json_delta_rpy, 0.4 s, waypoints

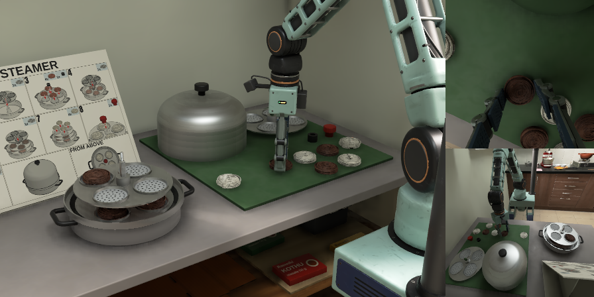R 507 -73 34, 0 0 -100, 71 -71 0, 53. Base. Camera -507 824 636, 75 -54 -40, -58 -81 0

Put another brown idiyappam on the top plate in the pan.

{"arm": {"position": {"x": -0.9, "y": 9.4, "z": 32.3}, "grip": 0.37}, "base": {"forward": -0.2, "left": 0.0, "turn_left": 0.0}}
